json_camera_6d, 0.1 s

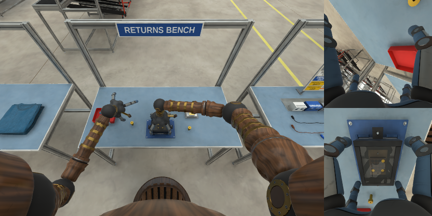R -13 140 1063, 0 56 83, -70 59 -40, 179, tips 0 -100 179, 101 0 179, 0 99 179, -99 0 179. L -334 -9 1037, -10 -10 99, 30 94 13, 195, tips 0 110 178, 143 0 161, 0 -109 179, -145 0 158. Base. Camera 1025, 0 -56 -83
{"right": {"position": [-0.013, 0.140, 1.063], "rotation": [0.711, 0.581, -0.397, -0.703, 0.590, -0.396], "gripper": 0.179, "thumb": [0.000, -0.100, 0.179], "index": [0.101, 0.000, 0.179], "middle": [0.000, 0.099, 0.179], "ring": [-0.099, 0.000, 0.179]}, "left": {"position": [-0.334, -0.009, 1.037], "rotation": [0.948, -0.312, 0.063, 0.302, 0.944, 0.129], "gripper": 0.195, "thumb": [0.000, 0.110, 0.178], "index": [0.143, 0.000, 0.161], "middle": [0.000, -0.109, 0.179], "ring": [-0.145, 0.000, 0.158]}, "base": [0.000, 0.000, 0.000]}

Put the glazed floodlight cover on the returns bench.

{"right": {"position": [-0.013, 0.142, 1.066], "rotation": [0.710, 0.582, -0.395, -0.704, 0.591, -0.395], "gripper": 0.167, "thumb": [0.000, -0.092, 0.179], "index": [0.094, 0.000, 0.179], "middle": [0.000, 0.090, 0.179], "ring": [-0.091, 0.000, 0.179]}, "left": {"position": [-0.335, -0.009, 1.037], "rotation": [0.948, -0.312, 0.063, 0.303, 0.944, 0.129], "gripper": 0.195, "thumb": [0.000, 0.110, 0.179], "index": [0.146, 0.000, 0.157], "middle": [0.000, -0.109, 0.179], "ring": [-0.147, 0.000, 0.158]}, "base": [0.000, 0.000, 0.000]}
